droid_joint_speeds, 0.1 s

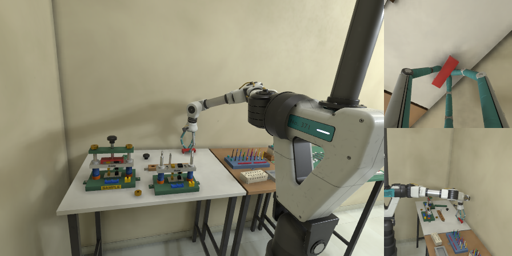R joints 81 123 -104 81 -86 62 -144, 101 -798 25, 0 -14 -99, 20 -97 14, 22, tips 0 -26 199, 7 10 197, -10 10 196. Torso joints 358. Base. Camera 445 305 515, -30 -91 -28, -96 28 10

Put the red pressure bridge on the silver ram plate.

[-0.01, 0.01, 0.02, 0.01, 0.00, 0.01, 0.00, 0.96, 0.000, 0.000, 0.000, 0.000, 0.000, 0.000, -0.011, -0.010, 0.002, 0.000, 0.000, 0.000, 0.00]
